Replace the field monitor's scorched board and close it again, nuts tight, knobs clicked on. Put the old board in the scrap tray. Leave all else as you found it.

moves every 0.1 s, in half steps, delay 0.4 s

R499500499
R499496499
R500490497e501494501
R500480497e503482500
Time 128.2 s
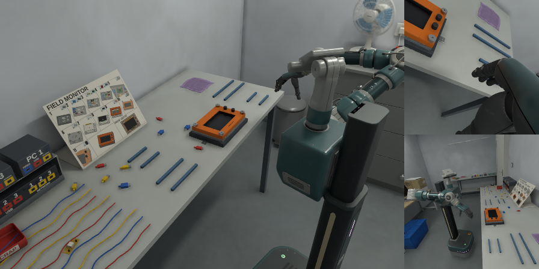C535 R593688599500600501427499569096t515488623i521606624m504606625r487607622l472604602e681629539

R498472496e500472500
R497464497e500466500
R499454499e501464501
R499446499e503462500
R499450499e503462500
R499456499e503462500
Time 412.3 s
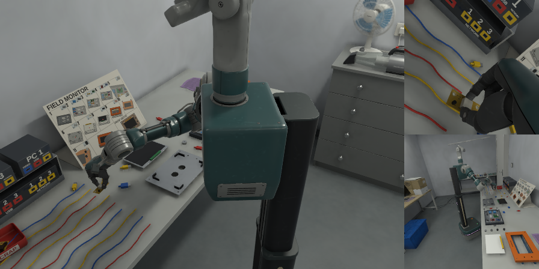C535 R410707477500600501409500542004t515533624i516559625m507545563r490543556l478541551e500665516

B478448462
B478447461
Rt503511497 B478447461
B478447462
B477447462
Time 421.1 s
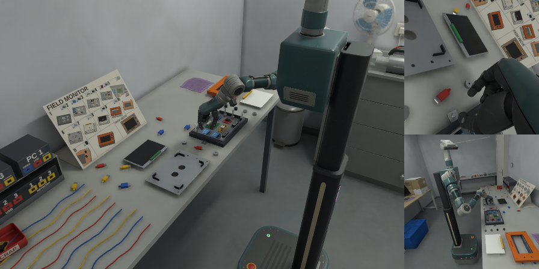C535 R494707550494600499402494479015t515526624i515568626m506543574r490541566l479539560e591672601

R443498403500460500500
R443506406500458500500
R443516409500456500500
R453536424501454499500
R470560447500454500500
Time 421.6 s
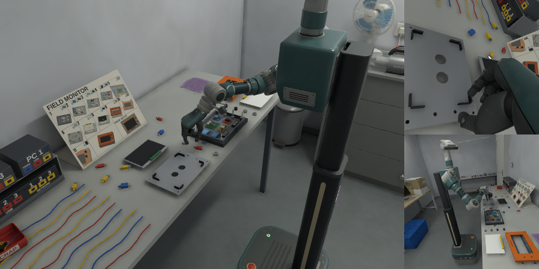C535 R478707525496600497417495445015t515526624i515568626m506543574r490541566l479539560e567672591

R485564472500464500500
R495544487500480500500
R497520494
R500508497499498501500
hold
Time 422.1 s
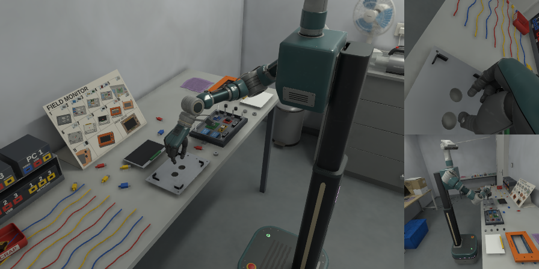C535 R469718510498600497441496419015t515526624i515568626m506543574r490541566l479539560e550668579

hold
hold
hold
hold
R503500500
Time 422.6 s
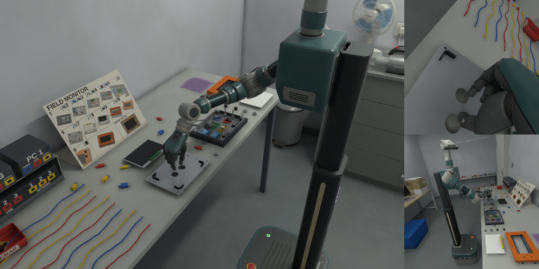C535 R469721509497600496444495417015t515526624i515568626m506543574r490541566l479539560e549668578

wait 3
R501512496
R501522496
R503522497
R501518499
R501516499
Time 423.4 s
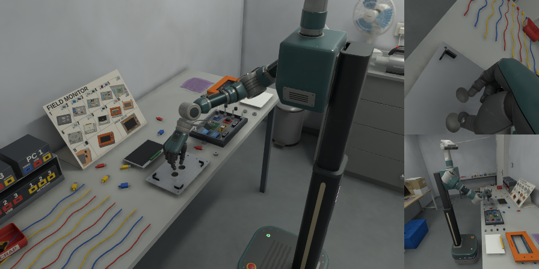C535 R469722510497600496444495417015t515526624i515568626m506543574r490541566l479539560e550668577

R500512497i500498500
R500508497t500501500i500499500
hold
R501502499
hold
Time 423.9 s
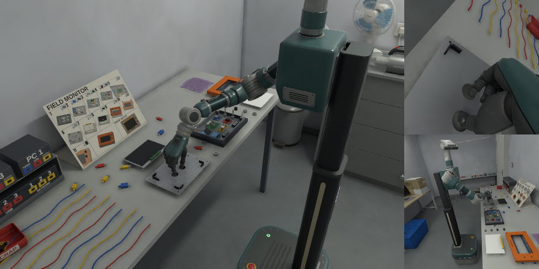C535 R469727510497600496444495417014t515526624i515567626m506543574r490541566l479539560e550670576

hold
R501500499
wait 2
R501502499
Rt500502500i500496500
R501502499t500504500i500493500
Rt500504500
Rt500504500i501493499
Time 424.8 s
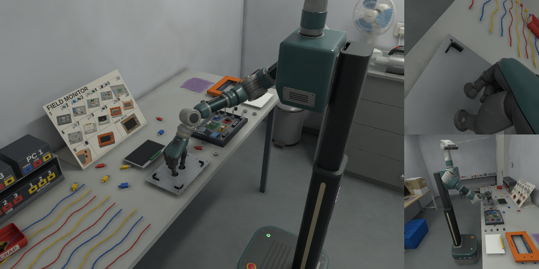C535 R469728510497600496444495417013t515527624i515567626m506543574r490541566l479539560e550670575

Rt500499500i501496499
R501500499t500504499i501492498m500500499r500500499l500500499
Rt500507498i501491497m500500497r500500497l500500497
Rt501508498l501500497
Rm500500497r500500497
Rm500500497r500500497l501501497
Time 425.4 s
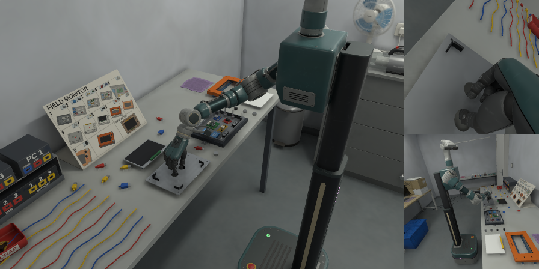C535 R469728510497600496444495417008t515529624i516561626m506543574r490541566l479539560e550670575

Rm500500497
Rt501509498i501491498m500500497r500500497l500500498
R500494497t501510497m500500497r500500497l500500498
R500488497i501490497m500500497
R501480499i502490497m500500497r500501498l500501498
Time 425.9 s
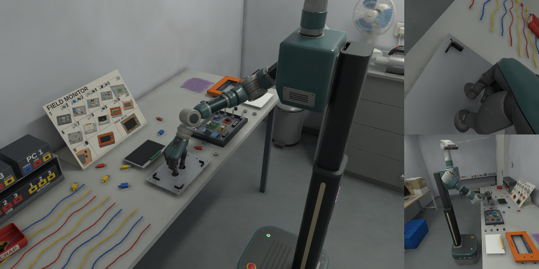C535 R469728510497600496444495417007t515530624i516560625m507544570r490540561l479539555e551670575

R501476499m500500497
R501474499t501510498m500501498l500501499
R501474499m500501498r499501499l500501499
R501482499
hold
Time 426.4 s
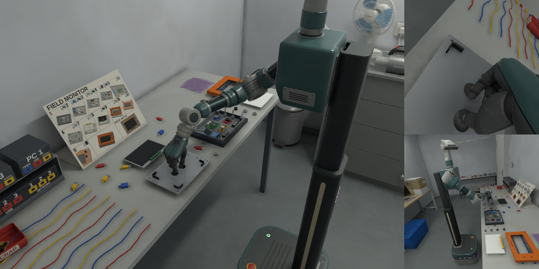C535 R469725510497600496444495417007t515530624i516560626m507544565r490541558l479540552e550669576

Rr500501499
hold
R501492499
R506460508
R513426521
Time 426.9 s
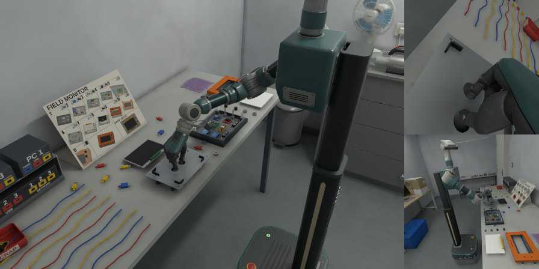C535 R469721510497600496444495417007t515530624i516560626m507545563r490542556l478541551e550668577

R524424544
R538446565501500499500e529480568
R545472580e545484572
R548490586e558488567
R550500587
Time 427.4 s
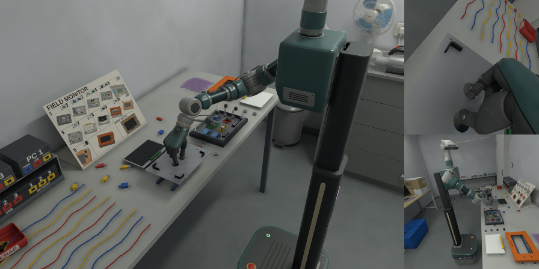C535 R471711513497600496444495417007t515530624i516560626m507545563r490543556l478541551e551666584

R548500586
R548498586
R548498586501502499500t502510497l500501500
R548500586
R548500586
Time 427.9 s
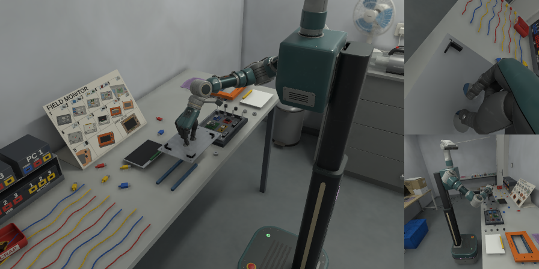C535 R484706538497600497444495417007t515530625i516560626m507545563r490543556l478541551e567662602

R548498586
R548498586
R548498586
R548500586
R548500586503500500500
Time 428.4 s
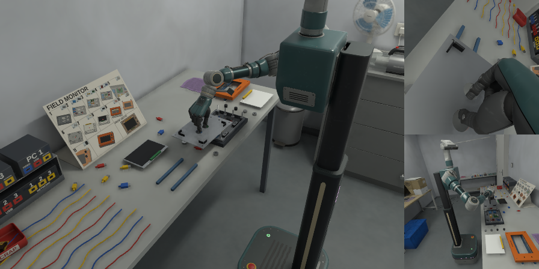C535 R497706561497600497443496418007t516530624i516560626m507545563r490543556l478542551e585657614

R547502582
R538520562
R523536540
R512534519
R506518508
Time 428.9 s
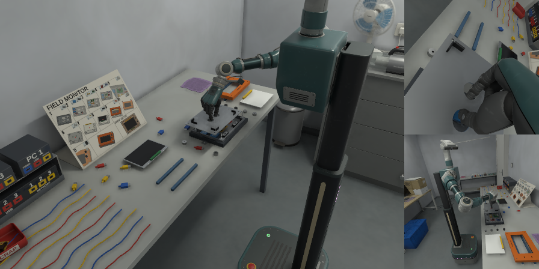C535 R508706583496600498443496418007t516530624i516560626m507545563r490543556l478542551e602649620

hold
R501500499
hold
hold
hold
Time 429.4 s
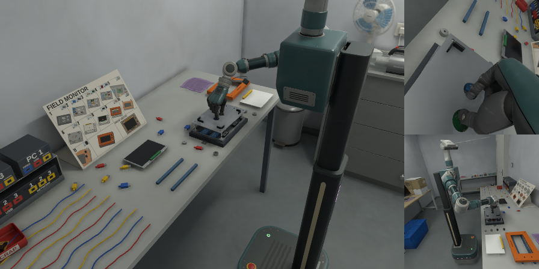C535 R512713591497600498443496418007t516530624i516560626m507545563r490543556l478542551e605650620

hold
R501496496
R500496494
hold
hold
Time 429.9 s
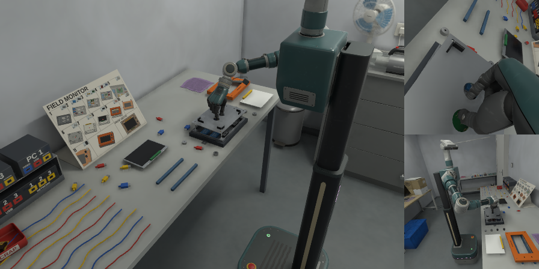C535 R512713591497600498443496418007t516530624i516560626m507545563r490543556l478542551e605650620

hold
R501500499500498500500i500491497
R501502499500496500500t500509498
R501502499499494501500i501492498
R500500497499494501500t500508498
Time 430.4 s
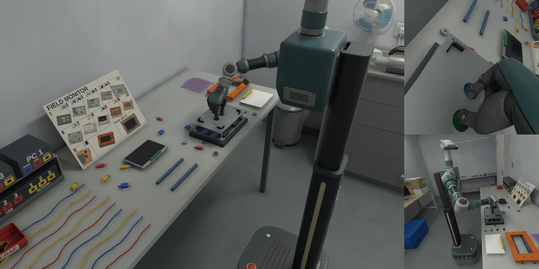C535 R512713591497600498443496418007t516530624i516560626m507545563r490543556l478542551e604650620

R501500499500496500500m500500501
Rr500500501l501499501
R500498497
hold
hold
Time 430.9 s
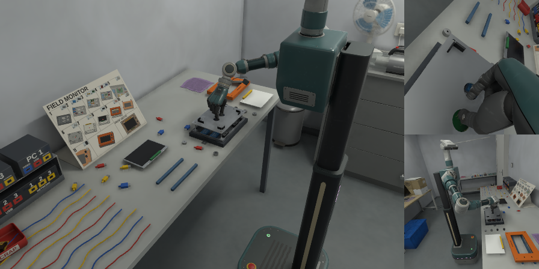C535 R512714591496600497447495415007t516530624i515560626m507545563r490543556l478542551e604651620

R501498499499498499500
hold
R500498497498498496500
R500498497498498496500e489496503
hold
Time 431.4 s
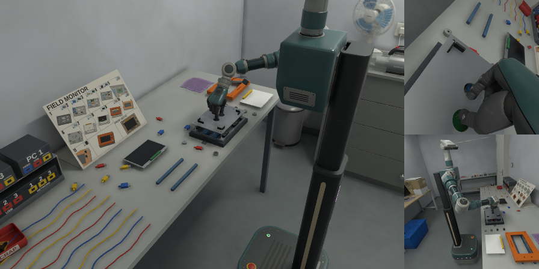C535 R512714591496600497447495415007t516530624i515560626m507545563r490543557l479541552e603651620

hold
hold
hold
R500498497500502503500
hold
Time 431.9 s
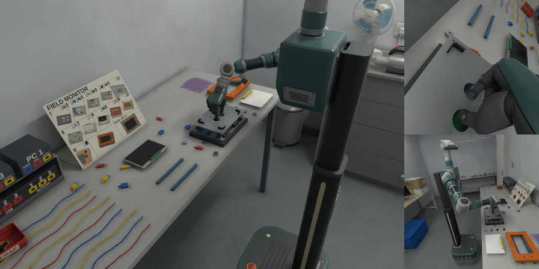C535 R512714591499600495448495414007t516530624i515560626m507545563r490543557l479541552e602650620

hold
R501500499
R501502499499500499500
R500502497
R500502497
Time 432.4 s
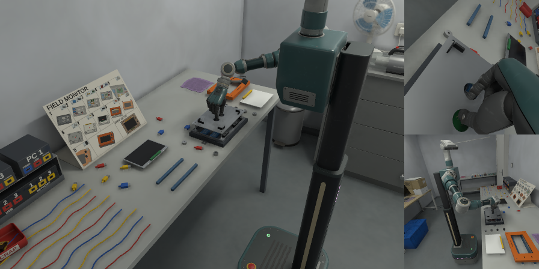C535 R512714591498600495448495415007t516530624i515560626m507545563r490543557l479541552e602650620

hold
R501500496
hold
R501500496
hold
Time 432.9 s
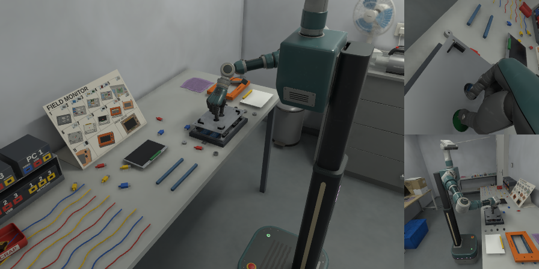C535 R512715591498600494448494415007t516530624i515560626m507545563r490543557l479541552e602651620

R501498499
R500498500
Rt499508498m500500501
hold
R500498497
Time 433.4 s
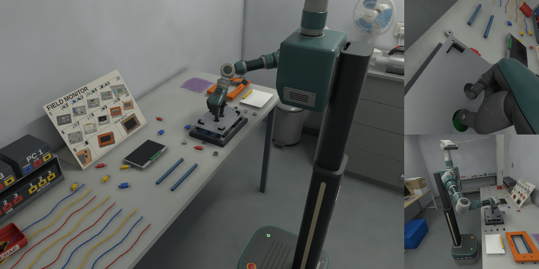C535 R512715591498600494448494415007t516530624i515560626m507545563r490543557l479541552e602651620

R500500497
hold
R501500496
hold
hold
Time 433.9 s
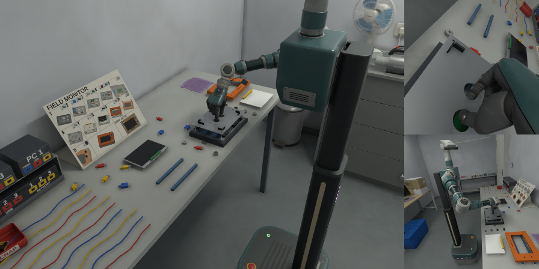C535 R512715591498600494448494415007t515530624i515561626m507545564r490543557l479541552e602651620

hold
R501500499
R501502499
hold
R500502497
hold
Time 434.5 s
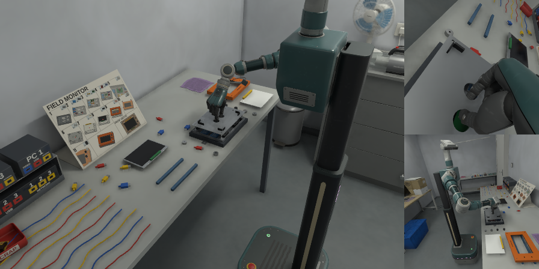C535 R512715591498600494448494415007t515530624i515561626m507545564r490543557l479541552e602651619

hold
hold
R501504499
R501512499
R501518496
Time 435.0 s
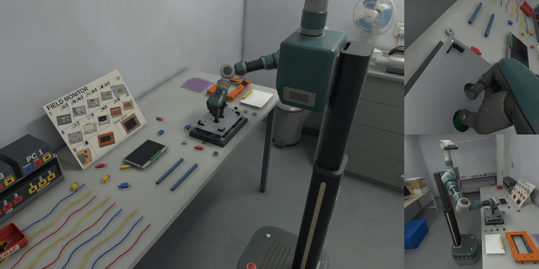C535 R512716591498600494448494415007t515530624i515561626m507545564r490543557l479541552e602651619

R501518496
R500518497
R500516497
R500512497
R501508499
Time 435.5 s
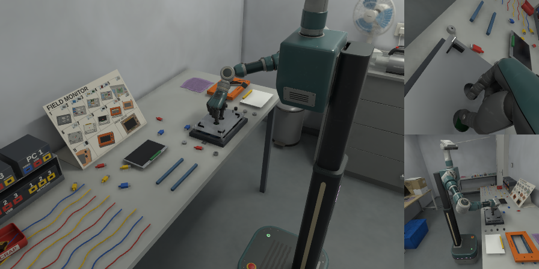C535 R512720591498600494448494415007t515530624i515561626m507545564r490543557l479541552e601653618

hold
hold
R501500499t500506498i501494498
Rt500502500i500498500
Rt500499500i500501500
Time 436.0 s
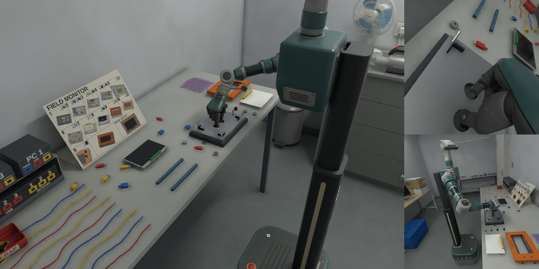C535 R512723591498600494448494415009t515529624i515562627m507545564r490543557l479541552e601654617

Rt500498500i500501500
R500500497t500498500i500501500
Rt500497500i500502500
Rt500495500i499506499m500500501r500499501l500499501
Rt500497500m500498504r500498503
Rt500501500i500503499m500499503r500497504l500498505
Rt500502500m500498505r500499506
hold
Rm499499504r500501503l501500502
Rr500500502l501500502
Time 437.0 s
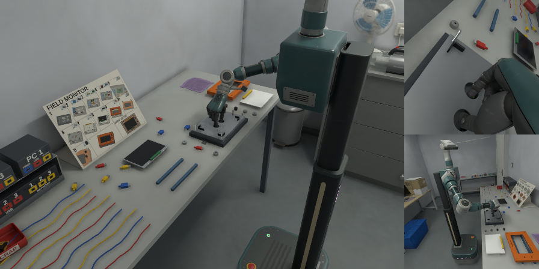C535 R512723591498600494448494415015t515525624i515568625m507543568r490540560l478540554e601654617

Rr500500502
Rm500501501l500500502
Rm500501501l500500501
R501490499m500501501
R501480499m500501501
R500468497m500501501
R500462497m500501501
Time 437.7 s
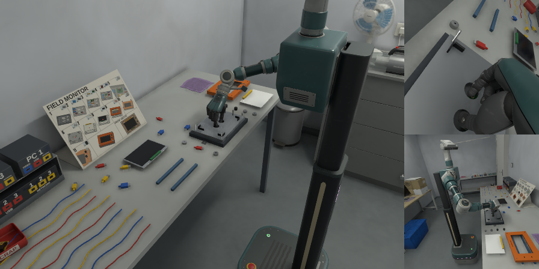C535 R512723591498600494448494415014t515526624i515568625m506542572r490540566l479539559e601654617

R500456497
R503456497
R501468496
R500482497
hold
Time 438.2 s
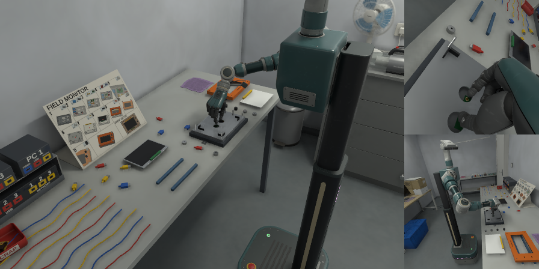C535 R512716592498600494448494415014t515526624i515568625m506543574r490540566l479539560e602651619

hold
hold
R501498496t500499500i500501500m500500501
Rt500491502i501511502m499501512
Rt500477502i501523502m499510532
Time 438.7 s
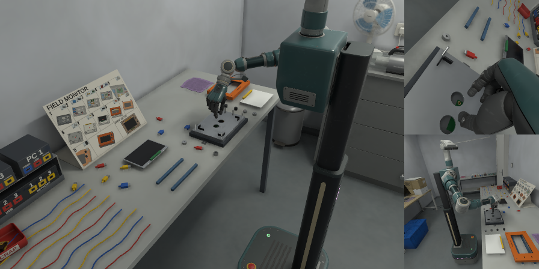C535 R512711591498600494448494415014t515526624i515568625m506544574r490540566l479539560e603650620

Rt500468499i504530499m498539546
Rt500472497i508525497m501559536
Rm501544516
Rm502527502
hold
hold
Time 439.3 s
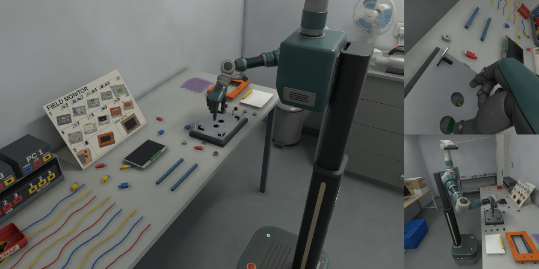C535 R512710591498600494448494415067t515499626i518596626m505567618r490540566l479539560e603650620

hold
R517484526503520500500t500510501i500495501m500495499
R533470558504540498500t500515501i500489501m500489500e563454518
R547476579504548496500t500514501i500488501m500488500e573444519
R550492585504546496500t500512500i500489500m500488500
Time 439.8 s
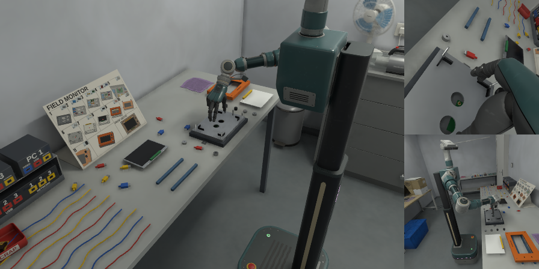C535 R512710591498600494448494415096t515488623i524606624m507606626r490540566l479539560e603650620

R548500589504546496500t500513500i500489500m500488500
R550498590504544496500t500513500i500490500m500488500
R551498589504544496500t500512500i500489500m500488500
R551500589504544496500t500510500i500489500m500488500
R550498590504544496500t500509500i500488500m500488500
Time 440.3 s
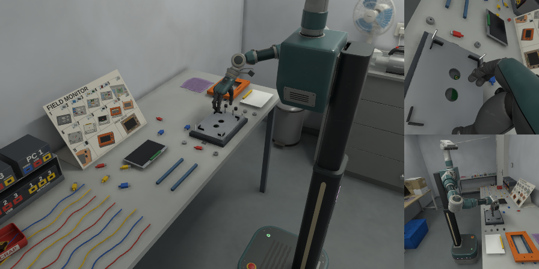C535 R522707609500600498421498438068t515507625i524590626m507591625r490540566l479539560e620637624

R550498590501544496500t500498500i500497500m500498500
R550500590501544496500t501504499i500496499m500497499r500500499l500500499
R550500590503544494500t500501500i500496500m500497500r499500500l500501500
R551498589501544493500t500504500i500495500m500495500r500500501l500500501
R548498589501544493500t500503500i500496500m500496500r500500501l500500501
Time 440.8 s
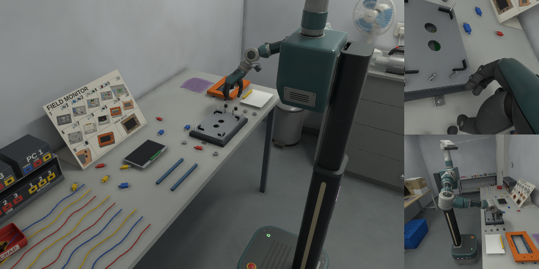C535 R537706637504600499402503479033t515523625i524572626m507572625r490540566l479539560e631627624

R548506589501546493500t500504499r500500499l500500499
R547520582503550494500t500501500r500500499l501500500
R535544560500552494500t500502500i500498500m500499500l501500499
R520562535500546494500t500499500i499500500l501500500
R509552514501530496500i500501500
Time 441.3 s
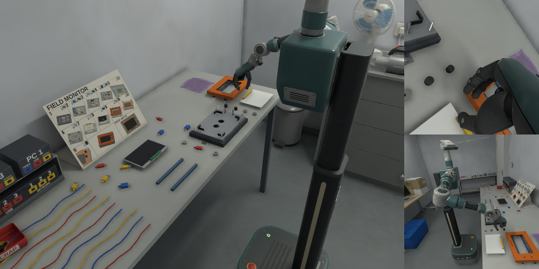C535 R548707659508600497402508516025t515526624i524567625m507567625r490540567l478539560e634622623

R504528504501514499500t500499500i500501500
R503510500501506499500
hold
hold
hold
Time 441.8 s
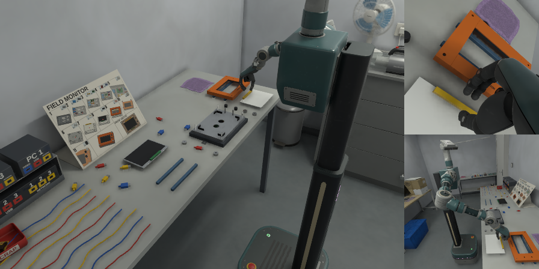C535 R555718672511599493415513551024t515527624i524566625m507566625r490540566l479539559e631627623

R498510496e489504503
R498520496e487510502
R500520497
R501516496
R501512496
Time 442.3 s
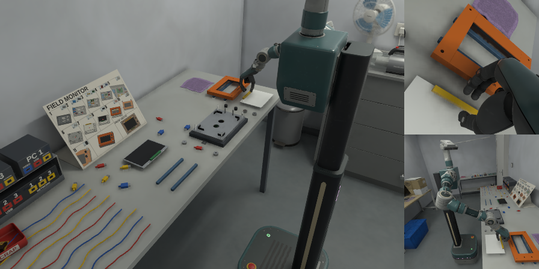C535 R555719672511599493415513552024t515527624i524566625m507566625r490540566l479539559e631628623

R501512496
hold
R500502497
R500498497
Rt500504500i500495500m500495500
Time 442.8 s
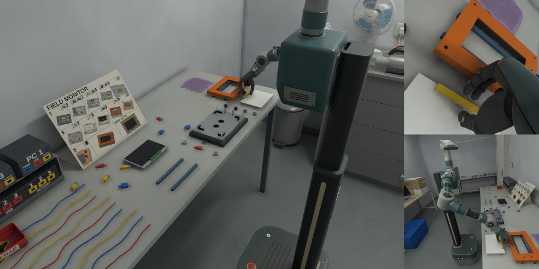C535 R555725672511599493415513552024t515527624i524566625m507566625r490540566l479539559e629630623

hold
Rt500504500i500495500m500495500
Rt500503500i500495500m500495500
Rt500503500i500495500m500495500
Rt500503500i500494500m500495500
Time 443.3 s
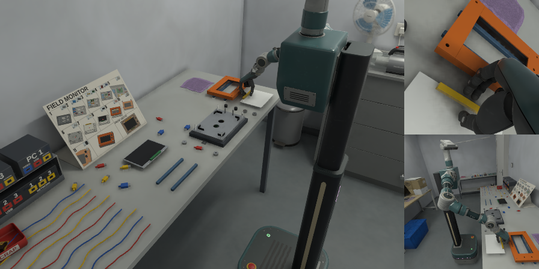C535 R555725672511599493415513552019t515529624i524564625m507564625r490540566l479539559e629631623

Rt500504500i500494500m499500500
Rt500499500m500502500
Rt500508498i499496498m500496498
Rt501517494i498493496m500491496r500500497l500500498
Rt502523491i497490495m499489495
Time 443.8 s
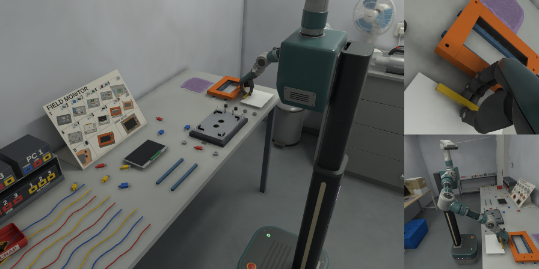C535 R555725672511599493415513552008t515533624i524556626m506557625r490540566l479539559e629631623

Rr500500497l501500497
Ri498489496m499490496r500500497
Rl501500498
Rr500500497l500500498
hold
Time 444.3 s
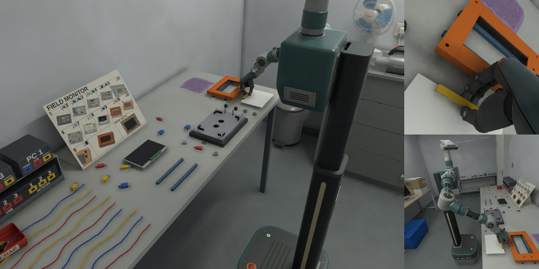C535 R555725672511599493415513552005t515535624i523555625m506555624r490540563l479539557e629631623

Rm499490495r500501497l500500498
R501478496
R500444497
R491422486r500501498l500501499
R478422465
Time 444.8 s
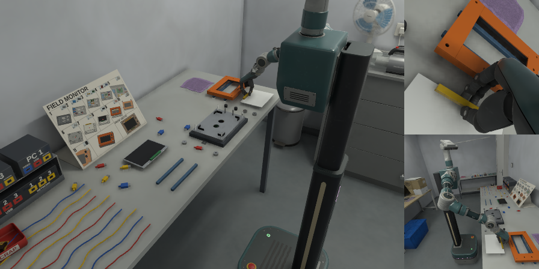C535 R555725672511599493415513552004t515535624i524555625m506555625r490540559l479539554e629631623

R461440445
R448466430t503521492r499501499l500501499
R442488421499498499500
R439496419
R441498420
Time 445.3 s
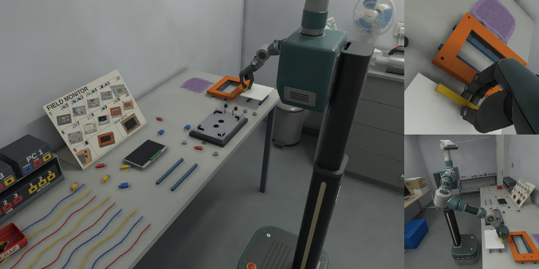C535 R551709666511599494415513552004t515535624i524555625m506555625r490541557l479540552e633622624

R442498419
R442498419
R442498419
R441498420
R441498420
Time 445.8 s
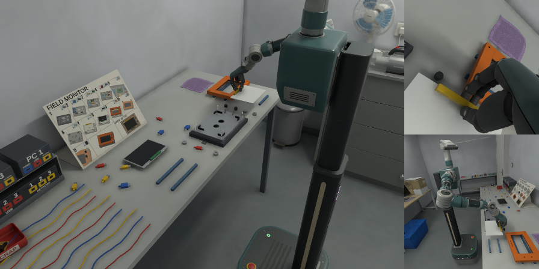C535 R537708647512599493415514551004t515535624i524555625m506555625r490542556l478541551e628628624

R442498419e449540496
R442500419
R442498421
R442498419
R442498421
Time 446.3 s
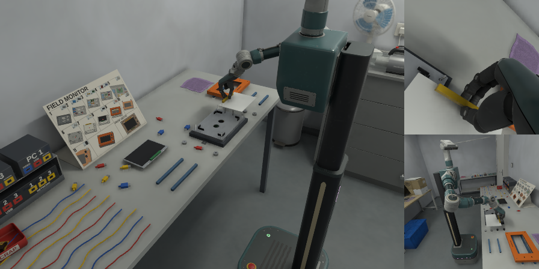C535 R520708624512599493415514551004t515535624i524555625m506555625r490542556l478541551e617640623

R443502420
R454514435
R473532461e468524484
R491538483
R498526493
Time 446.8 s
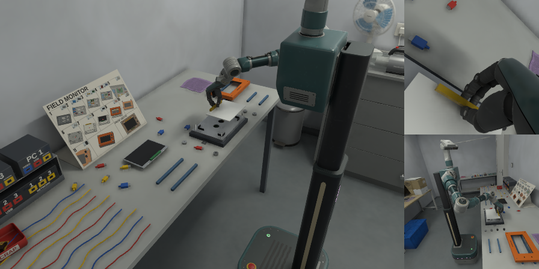C535 R506708606512599493415514551004t515535624i524555625m506555625r490542556l478541551e600653619

R500512497
R500502497
hold
hold
hold
